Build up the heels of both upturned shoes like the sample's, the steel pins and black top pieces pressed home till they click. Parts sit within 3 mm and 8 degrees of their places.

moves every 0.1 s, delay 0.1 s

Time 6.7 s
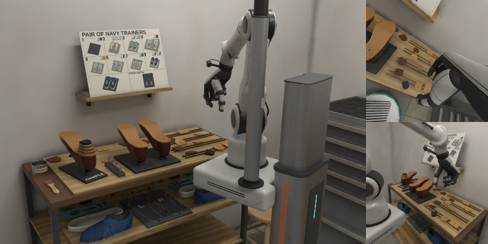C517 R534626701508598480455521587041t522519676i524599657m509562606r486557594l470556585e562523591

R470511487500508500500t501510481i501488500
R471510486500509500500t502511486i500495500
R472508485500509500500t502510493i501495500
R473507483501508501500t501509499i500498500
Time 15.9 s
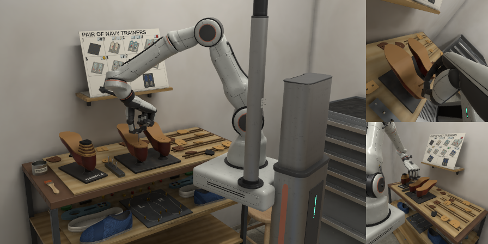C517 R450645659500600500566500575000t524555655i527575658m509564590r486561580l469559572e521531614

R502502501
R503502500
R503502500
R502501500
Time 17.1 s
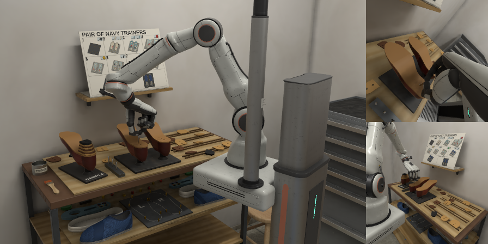C517 R450647659500600500566500575000t524555655i527575657m509564590r486561580l469559572e520531614

R501504500t504523487i504479486m500500501r499499501l501499501
R501507500t506528483i506475482r499500500l501500501
R501510499m500501500
R502510499i506474482r500501499l500500499
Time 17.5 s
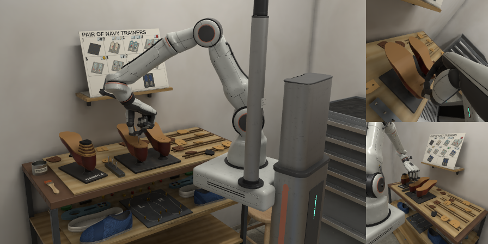C517 R449647659499600501566500575000t524555655i526575657m509564590r485561580l469559573e520531614

R502510500t505528483i506474481m500500499l500500499
R502511500
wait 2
R502506500t504526485i505475483r500500499
R502501500t504523487i505478485
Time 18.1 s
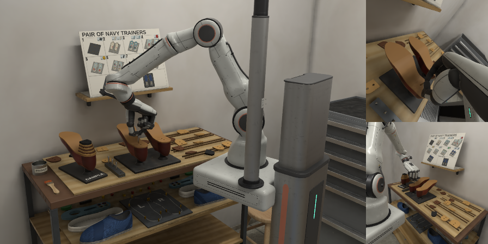C517 R449647659499600501566500575000t524555655i527575657m509564589r486561580l469559572e520531614

R502499500t503521489i504480487
R501497500t503520489i504481488
R502496500t503519490i504482489
Rt502516491i503484490
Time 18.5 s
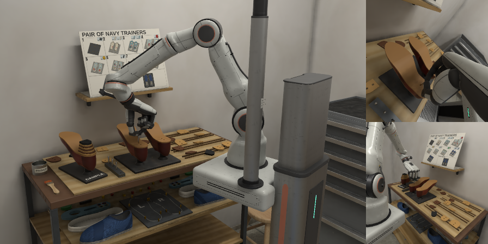C517 R449647659500600500566500576000t524555655i526574658m509564589r486561579l469559572e520531614

Rt503517490i504483489
Ri504484489
Rt502513493i502488492
R502498499t501504498i501496498
Rt500499500i500501500
Rt500498500
R501499500t500497500i500503500
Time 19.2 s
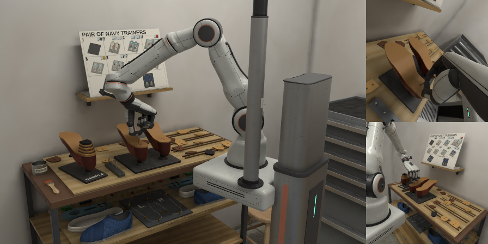C517 R450647659500600500566500575000t524555656i526574658m509564589r486561579l469559572e520531614

Rt500497500i500503500
R501498500t500494500i499508500m500500503r500499502l500499502
R501493500t500494499i499509499m500499508r500495505l502496504
R500488500t500497499i499506499m500499508r500497509l501499506
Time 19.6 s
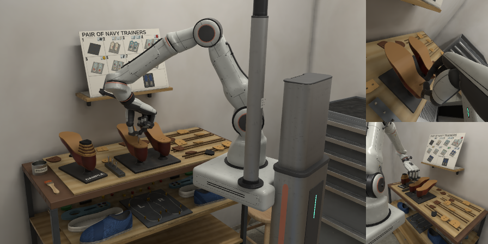C517 R450646658500600500566500575000t524551655i526579658m509564590r486561580l468559572e520531614

R491486500m500500509r500499505l501499504
R480486497m500500503r500500503l500501506
R468493489m500500503r500500503l501499506
R460503481m500500503
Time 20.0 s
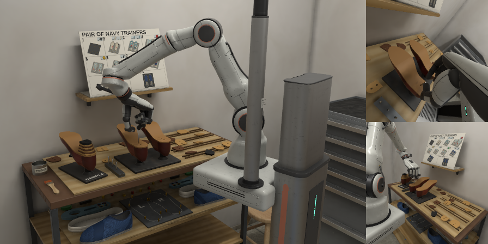C517 R443640657500600500566500575004t524548654i525585657m509563600r486557587l469557580e516534614

R460516479r500500503l501499503
R463526482500500501500m500500503r500500503
R467534494m500500503r500500503
R471537506r500500503l500500501
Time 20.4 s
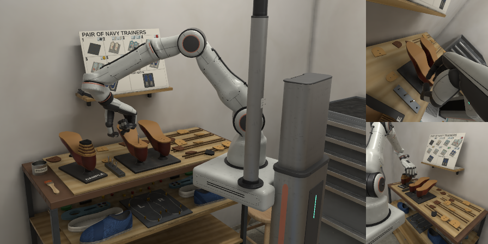C517 R428647650501600501566499575004t524548654i525585657m509562602r486557591l470556584e504542613

R478536515
R484532518
R491524513
R497515505
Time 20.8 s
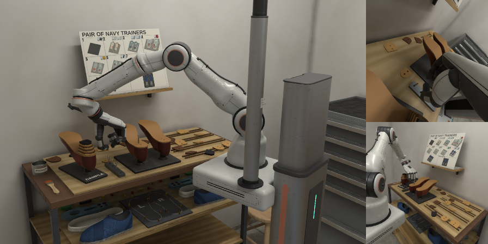C517 R417662654501600500566499575004t524548654i525585657m509562605r486557594l469556585e491554615

R501507501
hold
hold
R501502500
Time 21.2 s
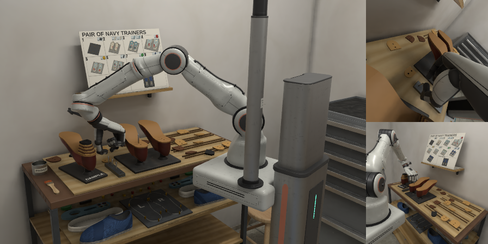C517 R416667656500600500566500575004t524548654i525585657m509562605r486557594l469556585e490556616

R501505500
R501509500
R501511500t500503500i500497500
R501509500t500505500i500495500
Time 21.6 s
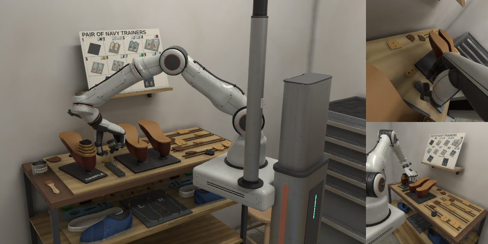C517 R416670656500600500566500575004t524548654i525585657m509562605r486557594l469556585e489558616

R502505500i500495500
Rt500504500i501494499
Rt500503500i501494499
Rt500503500i501495500
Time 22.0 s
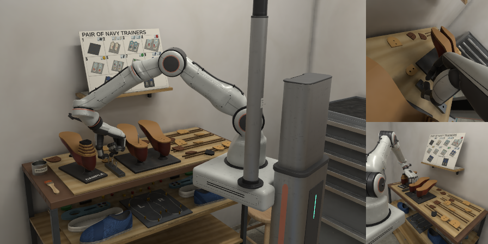C517 R416672656500600500566500575000t524554655i526579657m509562605r486557594l469556585e488558616

Rt500503500i500496500
Rt500499500i500500499
Rt501502498i501497498m500500499r500500498l501500498
R501500500i501497498m500500497r500501496l501500497
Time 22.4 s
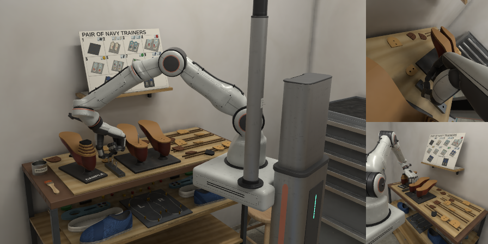C517 R416672656500600500566500575000t524555655i526576656m509562605r486557594l469556585e488558616

Rt500504498i500496499m500500496r500500496l501500496
Rt500504499m500500496r500501496l500501497
R501498500m500500496r500501497l500501497
R501497500t501505498i501496498m500500496r500501497l500501497
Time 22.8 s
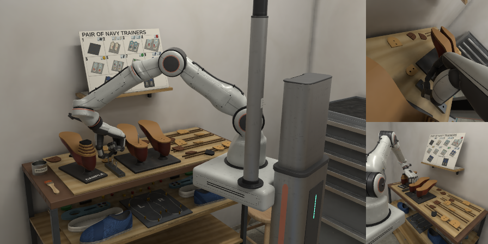C517 R416672656500600500566500575000t524555654i527575656m509562601r486557590l470556581e488558616

R501496501t501506497i501495497m500500496r499501497l500501497
R502494501
R502491500t501508497i501493497m500500497r499501497l500501498
R502488500
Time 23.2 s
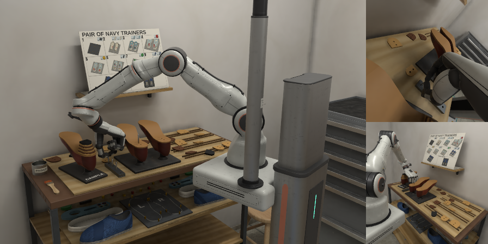C517 R416670656500600500566500575000t524555655i527575656m510562596r486559586l469558578e489557616

R502483499t501509496i501492496m500500497r500501497l501500498
R504478499t502510495i502491495l501500498
R511471496i502490494m499501497r500501497l501500498
R519466494t501511494l500501498
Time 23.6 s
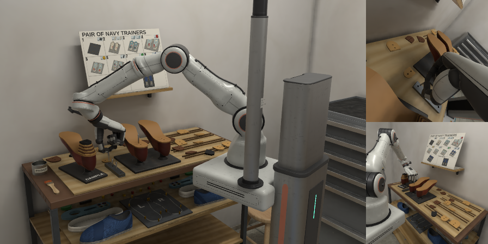C517 R416664656500600500566500575000t524555655i526575657m510563593r486559583l469558575e491555616

R528464492
R535467492i502489494m500500498r500501498l500501498
R540469493
R543473496
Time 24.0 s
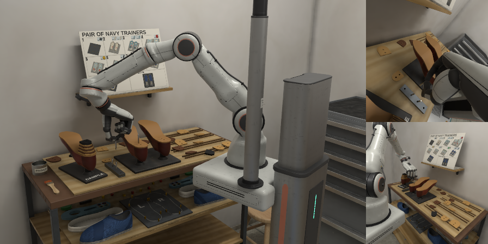C517 R427649652499600500565501576000t524555655i526575657m509564591r486560581l469559573e504542614

R544478501
R543483505
R535492507
R525500508
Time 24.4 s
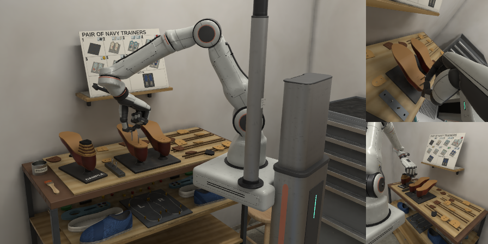C517 R448639653498600500566501576000t524555655i526575657m509563590r486560580l469559572e524529612

R513507506
R506509502
R502506501
R501502500
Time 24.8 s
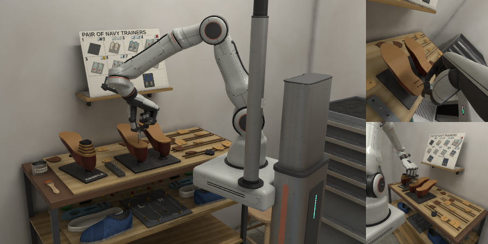C517 R452642655499600500566500575000t524555655i526575657m509563590r486560580l469559572e525529613

hold
hold
R501502501
R500505501
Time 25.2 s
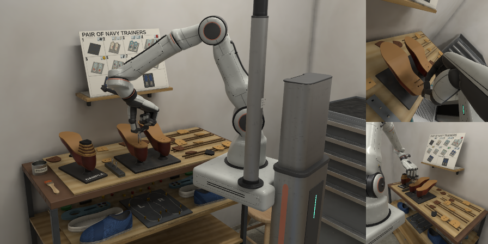C517 R452642655500600500566500575000t524555655i526575657m509563590r486560580l469559572e525529612

R500506501
R501505500
R502503500
R502502501
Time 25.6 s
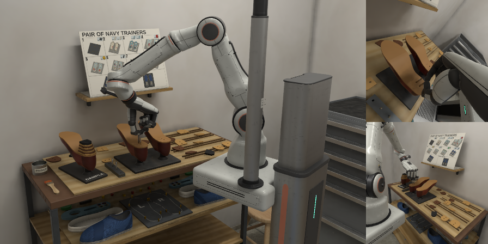C517 R452645655500600500566500575000t524555655i526575657m509563590r486560580l469559572e523530613

R503502501
hold
R502501500
R501502499
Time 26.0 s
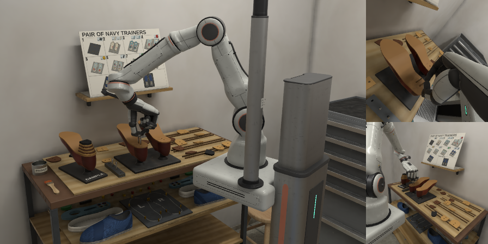C517 R452646655500600500566500575000t524555655i526575657m509563590r486560580l469559572e523530613

R501502499
R501502500
hold
hold
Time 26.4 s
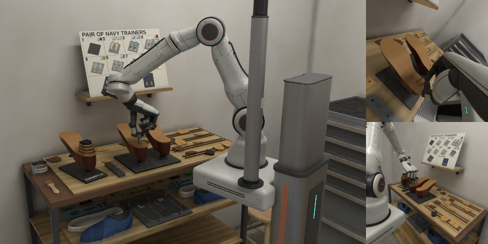C517 R452647655499600501566500575000t524555655i526574657m509563590r486560580l469559572e523530613

R501503499t503514493i503487492
R501504499t504522488i504479486m500500501r500500501l501499501
R501507499t505528484i505475482
R502509500t505528483i503475481m500501500r499501500l501500500
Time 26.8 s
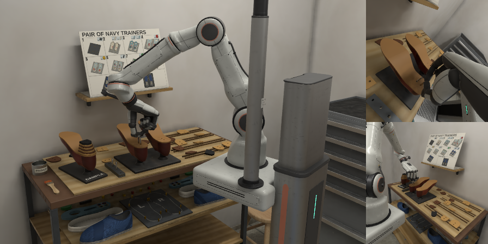C517 R452647654499600501566500575000t523556655i528574657m509563590r486560580l469559573e522530613

R502509500
R502509500t506528483i505475483l500501499
R503509499m500500499r500501499
R503509499499500499500
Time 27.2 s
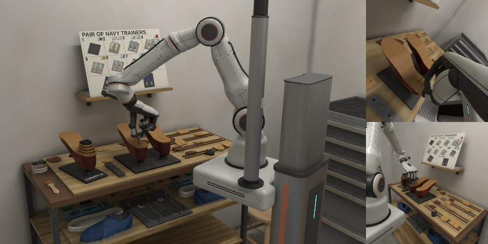C517 R452648655499600501566500575000t523556655i527574656m509564590r485561580l469559573e522530613

hold
hold
R504504499t506527484i505477484
R504500499t505524487i504479487
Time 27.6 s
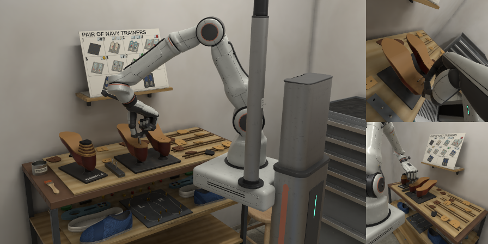C517 R452648655498600501566500576000t523556655i527574656m509564589r486561580l469560572e522530613

R503498500t505521488i504481488
R502496500t505520489i504482489
Rt504519489i503483489
Rt504516492i503487492
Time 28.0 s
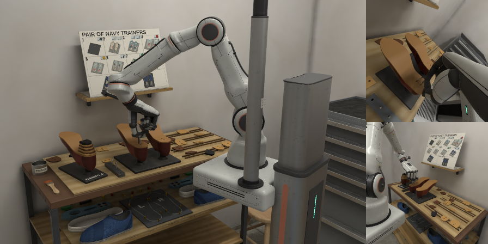C517 R453647654499600500566500575000t523558654i527572656m509564589r486561580l469560572e523530613

Rt503512494i502490494
Rt503509496i501493496m500501499r500501498l500500499
Rt503507497i501494497m500500499r500500499
Rt503509496i501492496m501500500l501500500
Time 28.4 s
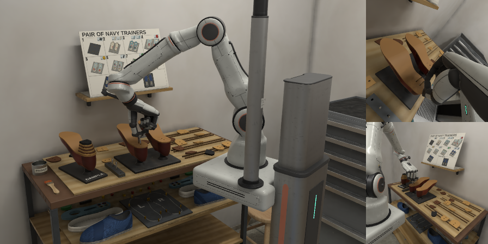C517 R452647654500600500566500575000t523558654i527573656m509565588r486562578l468560571e523530613

R501498500t503511495i502491495m500499501
Rt503512494i502489494m500500501
R500498501t503513493
Rt503510495i502491495
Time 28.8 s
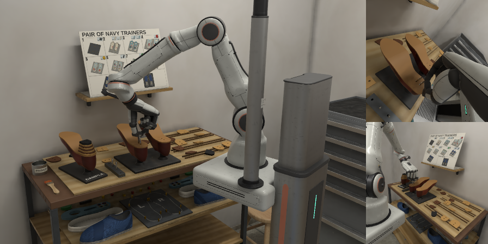C517 R452646654500600500566500575000t522558654i527573656m509564589r486561579l469560572e523530613

Rt503507497i501494497
hold
R502498500t503508496
R502496500t503509495i502492495r500500501
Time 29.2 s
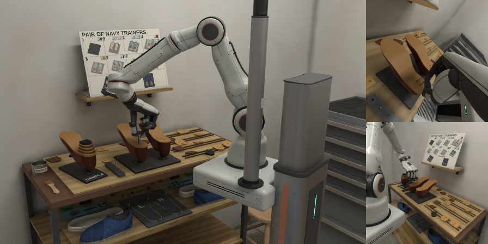C517 R452646654500600500566500575000t522558655i527573656m509564589r486561579l469560572e523530613

R501493500t503511495i502491495m500500501l501499501
R501491500t503509495i502492495
R501492500t503511494i501490494
Rt503512494i501489494
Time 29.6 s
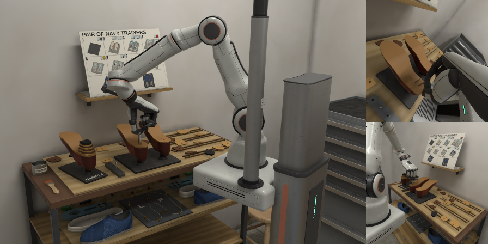C517 R452643654499600500566500575000t523558654i528573656m509564590r486561580l469559573e524529613

Rt503514493i502488493m500500499r499500499l500501500
Rt504515492i503487492
hold
Rt503512493i500490493
